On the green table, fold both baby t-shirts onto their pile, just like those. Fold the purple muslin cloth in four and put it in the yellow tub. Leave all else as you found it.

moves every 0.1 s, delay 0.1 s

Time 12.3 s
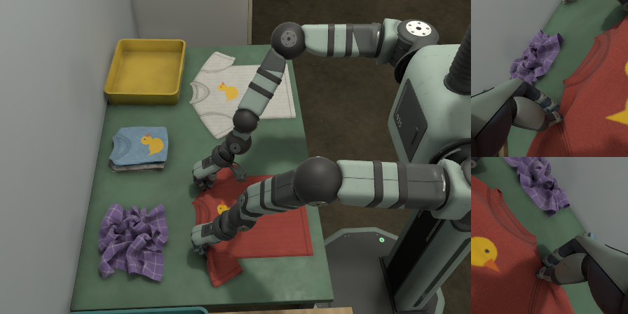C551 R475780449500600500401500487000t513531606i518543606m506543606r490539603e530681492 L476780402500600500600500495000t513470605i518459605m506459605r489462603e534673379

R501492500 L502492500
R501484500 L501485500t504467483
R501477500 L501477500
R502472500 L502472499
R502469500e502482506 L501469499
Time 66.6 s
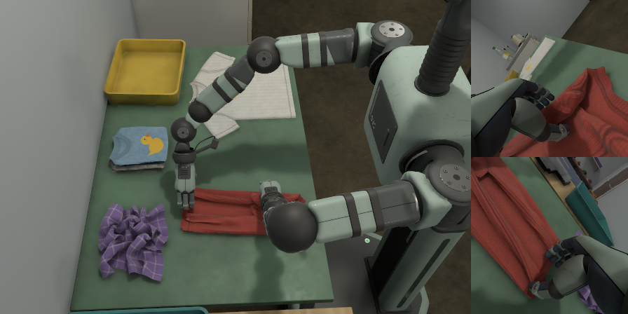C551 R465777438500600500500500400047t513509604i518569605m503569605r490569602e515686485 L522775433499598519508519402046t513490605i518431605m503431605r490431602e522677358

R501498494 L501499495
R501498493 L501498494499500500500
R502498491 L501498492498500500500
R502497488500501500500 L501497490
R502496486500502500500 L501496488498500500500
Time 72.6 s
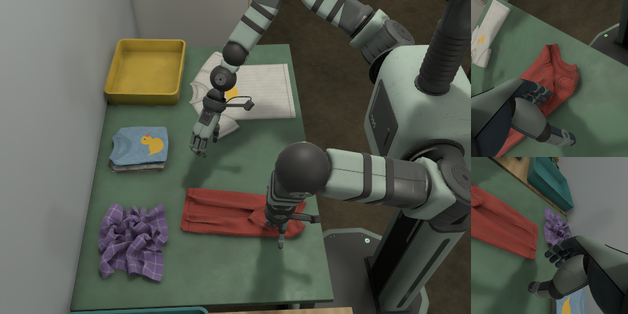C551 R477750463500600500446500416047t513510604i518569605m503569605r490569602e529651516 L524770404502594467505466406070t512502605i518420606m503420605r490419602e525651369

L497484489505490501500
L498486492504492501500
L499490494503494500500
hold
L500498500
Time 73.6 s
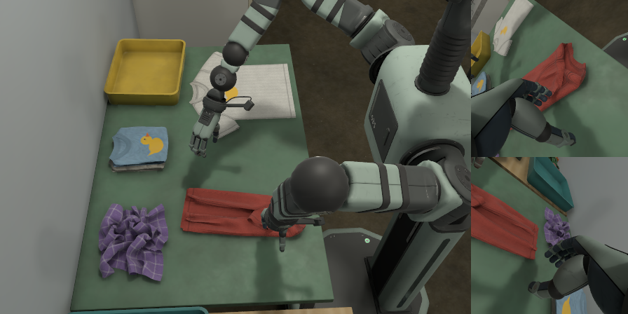C551 R477750463500600500446500416047t513510604i518569605m503569605r490569602e529651516 L523763399506596474520474406070t512502605i518420606m503420605r490419602e529646358

R501499499499502499500t500505500i500495500m500495500r500495500 L489499499502496500500t500494500i500506500m500507500r500506500
R501500499500503499500t500505500i500495500m500495500r500495500 L479498499503494500500t500491500i500509500m500510500r500509500
R500500499500504498500i500499500m500499500 L470498499505492500500t500489500i500510500m500511500r500510500
R499501498499505498500t501511498i500494499m500497499 L462498499506489500500t500489500i500511500m500511500r500511500e498512489
R498502497499506498500t500502500i500499500m500498500 L457498499506487500500t500490500i500506500m500505500r500505500e497514490
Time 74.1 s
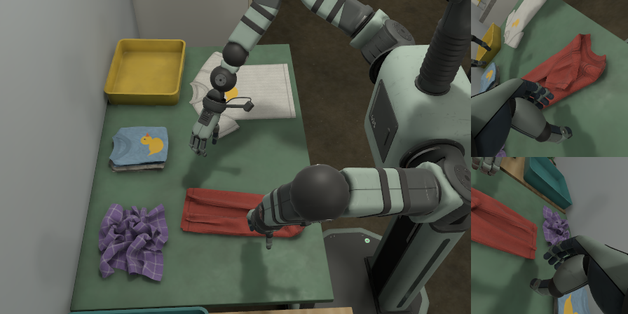C551 R477751462502600499441500420035t513516604i518563605m504564605r490564602e528651516 L510762399509598482532480407045t513490605i518432606m503433605r490431602e529649354

R498503495499508497500t500505499i500496499m500497499 L455497501506486500500t500497500i500504500m500505500r500505500e496515493
R497504494499508497500t499496501i500502500m500499500 L457497503506486500500t500497500i500503500r500503500
R497505494499508498500 L461498504506487500500m500501500
R496506493499509498500i500502501 L463498505506487501500t501491498i500507499m500503499
R495507492499510498500m500501500 L465498506505487501500t500500499i500501500m500501500
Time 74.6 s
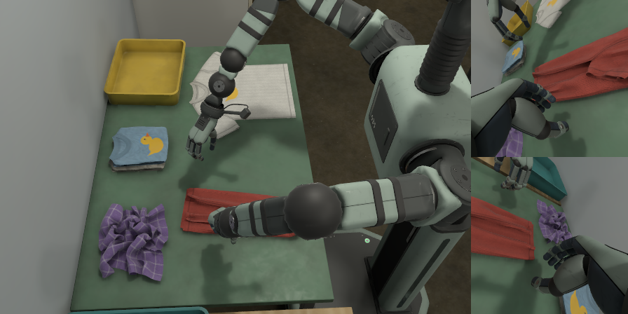C551 R475753459506600497431502428033t513517604i518562605m504562605r490564602e527653514 L489762401512599493551488415035t513485605i518437606m503437605r490436603e527654352

R495508491498509497500 L468499507504487500500t500501500m501500500
R495508490498509497500 L472499508504487500500m500499500
R495510490499510498500 L474499509504487500500t500501501m500499500
R493510489499510498500 L477499509503487500500
R493510489498510498500 L480499510502487500500
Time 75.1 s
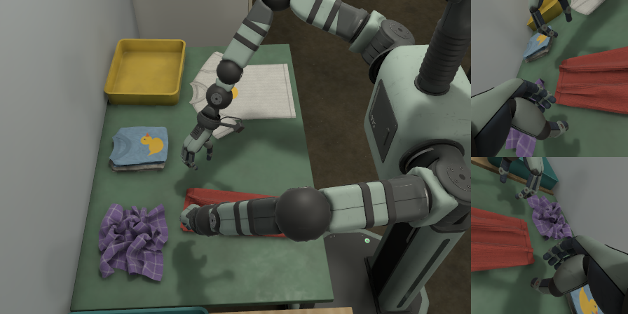C551 R472758454510599493419504442034t512516605i518563606m504563605r490564602e523657509 L473762405513599504570494429034t513484605i518438606m503437605r490436603e524661355

R492512488498511498500 L482502512502487499500
R491516486498511498500 L485508514502488499500
R489520485499511498500 L487515516502489499500
R488521484499510499500e491526482 L490521517501490499500
R490519486499508499500 L494522516501492498500
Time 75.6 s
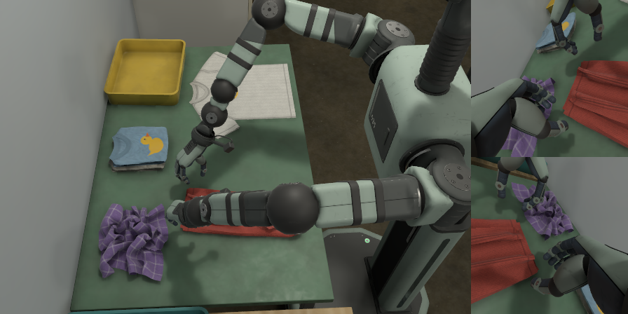C551 R466768446513598487409507460034t512516605i518563606m504563605r490564602e517668499 L463768414514599510585494448034t513484605i518438606m503437605r490436603e521671364

R493515489499506499500 L496517513501494499500
R496508493499504500500 L499509508500496500500
L501503503500498500500
hold
R501499500
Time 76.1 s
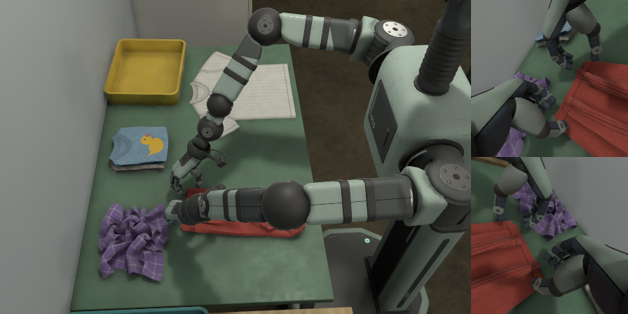C551 R464772443513598485406507466034t512516605i518563606m504563605r490564602e516673496 L462773418514598512588493453034t513484605i518438606m503437605r490436603e520676368

hold
hold
hold
L501499498
hold
hold
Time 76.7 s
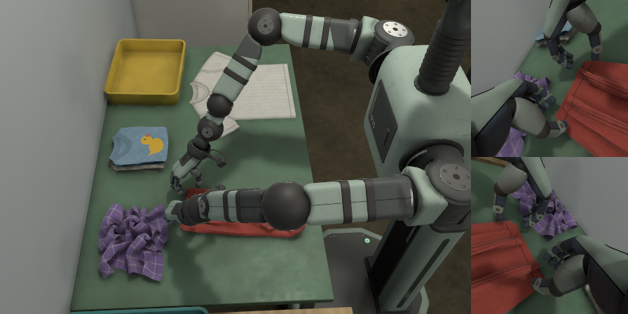C551 R464773443512598485406507466034t512516605i518563606m504563605r490564602e516673495 L462773417514598512588493453034t513484605i518438606m503437605r490436603e520676368

hold
R501501500501500500500 L502502500
R501504500 L502504500499500501500
R502508499501500501500 L502508500
R502510499501500502500 L502510500499500501500
R502512500 L502511500499500502500
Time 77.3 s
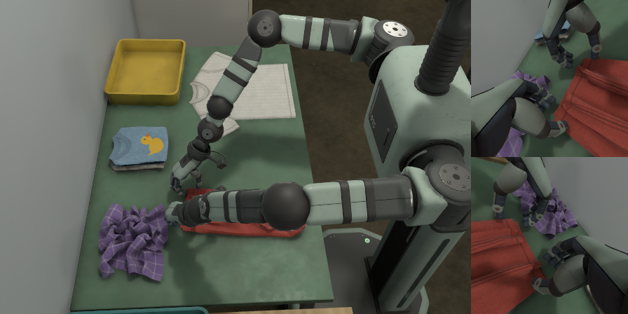C551 R464775442512598486406506466034t512516605i518563606m504563605r490564602e516675494 L462776417514598511588493453034t513484605i518438606m503437605r490436603e520678369

R501512500501500501500 L501510500
R501509500501500501500 L501508500
R501506500501500501500 L501505500499500501500
hold
hold
